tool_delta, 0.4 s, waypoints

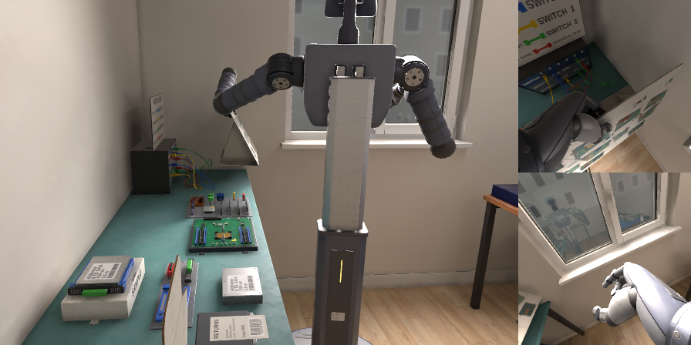R 543 139 1871, -71 58 41, 50 0 87, 26, tips 15 19 124, 15 75 125, 7 44 74, -10 40 66, -21 39 60. L -129 215 2069, 53 76 38, 85 -51 -17, 0, tips 15 -40 124, 20 -52 125, 2 -50 124, -13 -47 121, -27 -50 110. Base. Camera 577, 0 25 97, 100 -1 0

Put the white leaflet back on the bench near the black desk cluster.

R500499500t500500500m499500500r500500499l500500500 L489443545504508491500t500456471i499528483m503511494r502505498l500499500 B500500500
